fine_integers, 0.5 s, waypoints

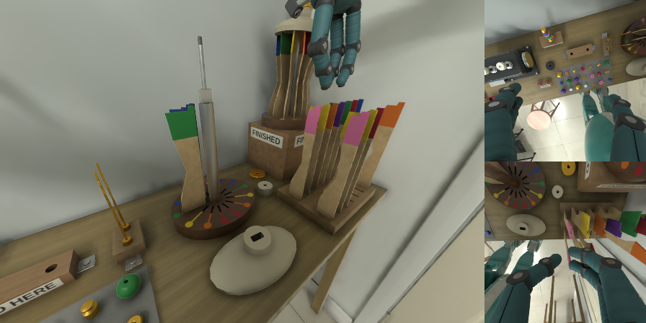R 427 -261 1057, -11 -11 -99, 35 -94 6, 9, tips 0 -14 146, 12 12 146, -12 12 146. L 340 322 1127, 1 -1 -100, 0 -100 1, 126, tips 0 75 145, 12 -74 147, -12 -74 147. Base. Head -19 27. Camera 194 -30 1054, 84 -29 -45, -32 -95 0
42660,-26111,105666,30023,5340,-1914,949,0,-1420,14560,1151,1235,14637,-1152,1243,14620,33974,32182,112681,31355,30,165,12610,0,7514,14544,1151,-7407,14654,-1151,-7407,14654,0,0,0,-3303,4712

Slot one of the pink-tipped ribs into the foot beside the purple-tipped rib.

38175,-29023,103704,30216,4667,-2050,956,0,-1415,14565,1151,1235,14623,-1151,1255,14616,33999,32201,112652,31366,29,158,12610,0,7514,14544,1151,-7407,14654,-1151,-7407,14654,-4,-11,0,-3288,4692
